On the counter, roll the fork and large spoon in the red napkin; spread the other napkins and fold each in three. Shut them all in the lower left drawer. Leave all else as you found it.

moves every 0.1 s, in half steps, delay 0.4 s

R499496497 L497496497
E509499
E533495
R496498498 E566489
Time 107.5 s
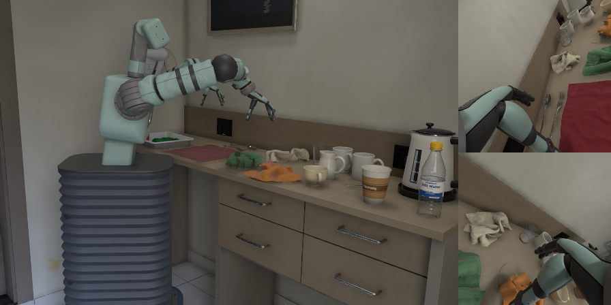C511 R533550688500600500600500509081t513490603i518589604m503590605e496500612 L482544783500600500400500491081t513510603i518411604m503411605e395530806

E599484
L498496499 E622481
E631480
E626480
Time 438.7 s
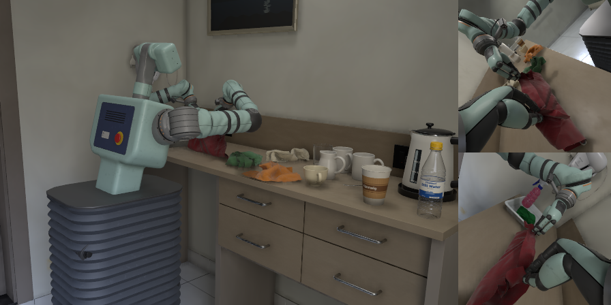C511 R491568752498600502450497587000t512528605i516538604m505539606e520549665 L464572778500600500425500566000t514458603i517446604m503452606e382551776

R521518519502504499500 L519516516
R520522517500504500500 L516516513
R519524516500504500500 L513518512502498499500
R516526513502504499500 L512520511
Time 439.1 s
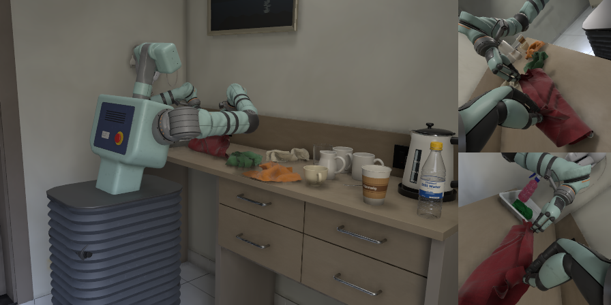C511 R496572757498600502453497588000t512528605i516538604m505539606e518551667 L468576783500600500424500565000t514458603i517446604m503452606e387553775

R513528509502504499500 L511522509
R511528509500504500500 L509524508500498500500
R511530509500506500500 L509526508
R509532508502506499500 L507526508502498499500
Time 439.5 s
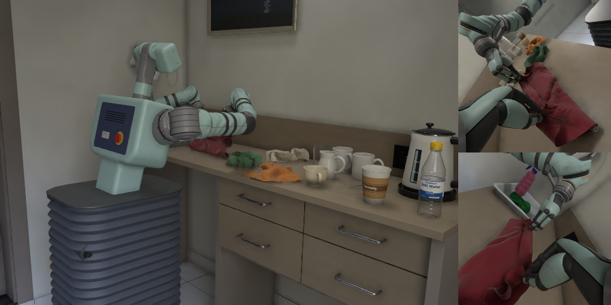C511 R501579762499600502455497589000t512528605i516538604m505539606e515553670 L472581786500600500424500565000t514458603i517446604m503452606e391555775

R507530505502506499500 L505524506
R504528502 L503522503
R503526500500504500500 L501522502501498502500
R502522499500504500500 L500520500
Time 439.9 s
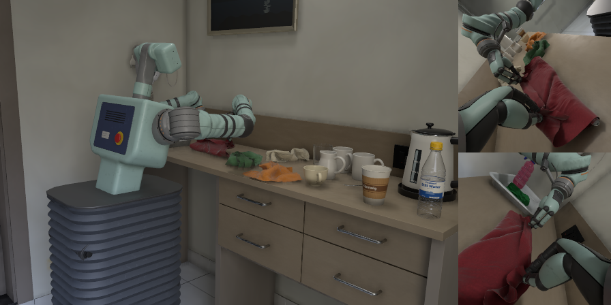C511 R503586764499600502458497591000t512528605i516538604m505539606e513556671 L474587788500600500423500564000t514458603i517446604m503452606e394558774

R502518499502504499500 L502516499
R500514497 L502510499
R500510497501502502500 L499506498500498500500
R500506497500502500500 L499504498
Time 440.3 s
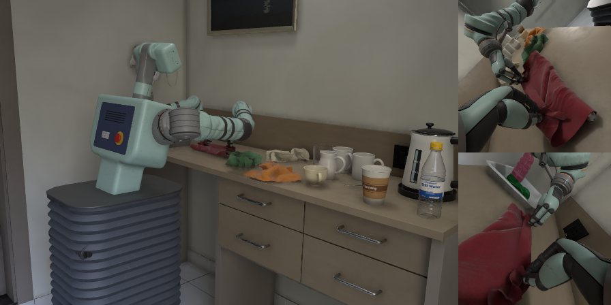C511 R504593766499600502461497592000t512528605i516538604m505539606e512559671 L474593790500600500422500563000t514458603i517446604m503452606e394561773

R499502496500502500500 L499502498
hold
hold
hold
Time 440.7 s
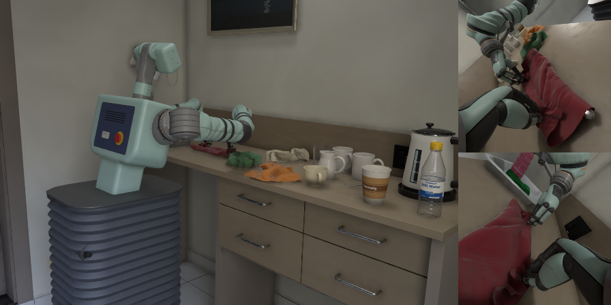C511 R504596766499600503463497593000t512528605i516538604m505539606e512561671 L475595790500600500422500563000t514458603i517446604m503452606e395562773

Rt502514495i501494497m499497497 Lt500494497i500502499m501505497
Rt501501499i502508502m498509500 Lt499509501i500496500m500494499
Rt501487500i502523503m499522501 Lt499524502i500488501m500485499
Rt500481500i501528501m499527500 Lt499529502i500486501m500481500
Rt500481500i500524500m500520500 Lt499527501m500485500
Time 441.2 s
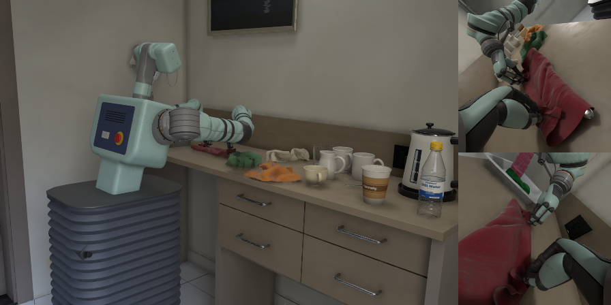C511 R504596766499600503463497593000t512528605i516538604m505539606e512561671 L475596790500600500422500563000t514458603i517446604m503452606e395562773

Rm500513499 Lt500516499m500491500
hold
Rt500499500
Lt500501500
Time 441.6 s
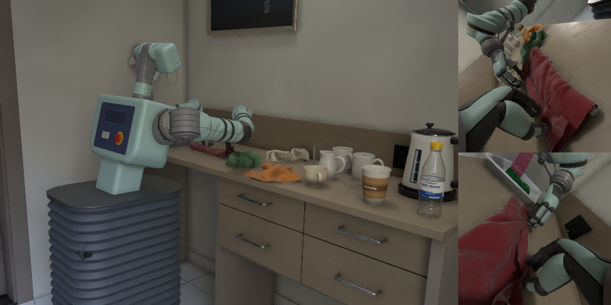C511 R504596766499600503463497593031t513517605i518560606m504560606e512561671 L475596790500600500422500563031t513479605i517435605m503437606e395562773

hold
hold
hold
hold
hold
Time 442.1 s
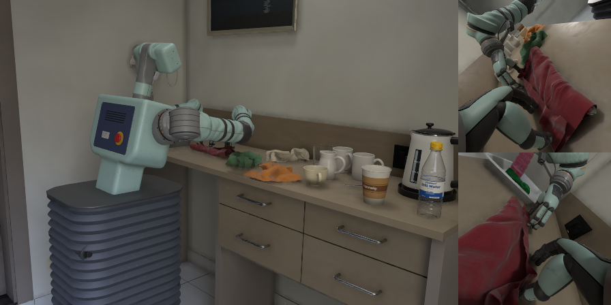C511 R504596766499600503463497593046t513510605i518569606m504569606e512561671 L475596790500600500422500563046t513490604i517432605m503431605e395562773

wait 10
R500492497t500495500i500505500m500505500 L500492497t500505500i500494500m500495500
R502488496500502500500t500489500i500511500m500511500 L500488497500498500500t500511500i500489500m500489500
R503484497500504500500t500484500i500516500m500516500 L502484499500496500500t500516500i500484500m500484500
R503478500500506500500t500486500i500510500 L504478502502494499500t500513500i500490501m500487500
R504472502500508500500i500507499 L504472502502492499500i500493500
R504468499500510500500 L506468500500490500500
R500470494501516502500 L503470497498482501500
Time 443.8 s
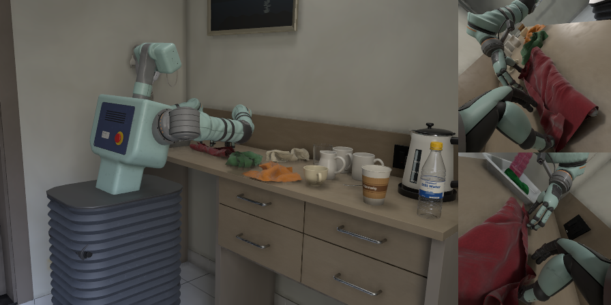C511 R504594766499600503465497594066t512501605i518579606m504579606e512560671 L475594790500600500421500561065t513500605i517421605m503422606e395562773

R495476488501524502500 L499476493497472500500i500499500
R493480485500526503500 L496480490497468500500
R490482485500526503500 L495480488497468500500
R490482485500528503500 L492480488496468501500
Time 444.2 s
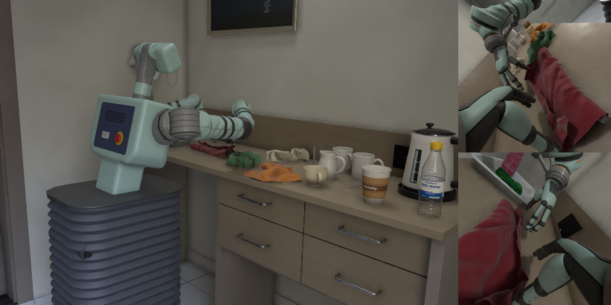C511 R505589767498600503473497596079t513493604i518583606m504586606e513557671 L476589791499600500416500554080t513507604i518415606m503414606e394559774

R490482482501528504500 L492482488496468501500
R490480482501528504500 L495482488497468500500
R491482484500528503500 L495482488498468501500
R490482485498526504500 L495482488497468503500
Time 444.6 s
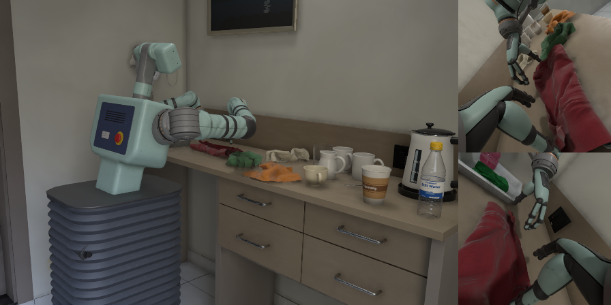C511 R503585764497600503494497600079t512492604i517583606m504586606e517555668 L475585789500600497405501531080t513507604i518414605m503414606e387557775

R490484485500526506500 L495484488496468501500
R491488484501528504500 L494488487496468498500
R490492482501528504500 L493492485496468498500
R490496482503526503500 L494496484496468498500
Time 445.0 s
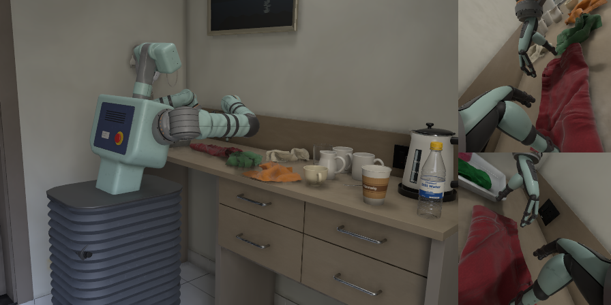C511 R501582762495600504513496599079t512492604i517583606m504586606e519554666 L474582787500600495400500509080t513507604i518414605m503414606e383555775

R490500482503526503500 L494500484496466498500
R491500484501526504500 L493502482497466500500
R490500485501526504500 L493500482497468500500
R488502484503526503500 L493500482496468498500
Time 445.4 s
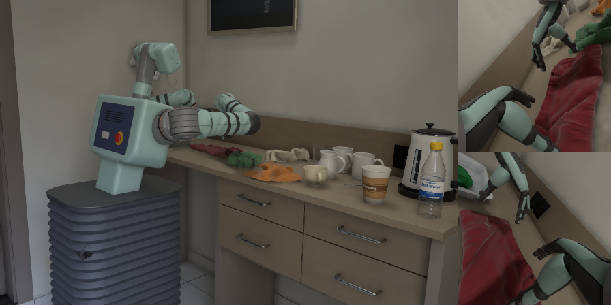C511 R499581759493600506533497594079t512492604i517583606m504586606e520551665 L473580785502600492401501484080t513507604i518414605m503414606e378552775

R490502482503526503500e497490503 L493500482496468498500
R490500482501524504500 L496500483496468498500
R490500485501524504500 L496500483496470498500
R491500487501522502500 L495500485497474500500
